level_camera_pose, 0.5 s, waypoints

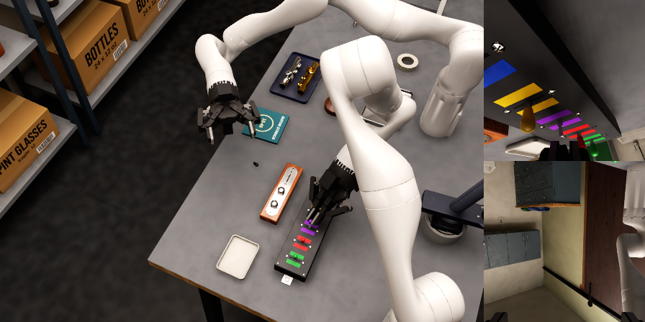R -45 911 701, 17 -8 -98, 99 0 17, 85. L 153 1065 576, -50 72 -48, 57 -14 -81, 8. Camera 1143, -2 82 57, 100 2 0
R489728425517492402599500517085 L538766394450572452557486419008

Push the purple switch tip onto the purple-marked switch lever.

L538768394450572452557485419000
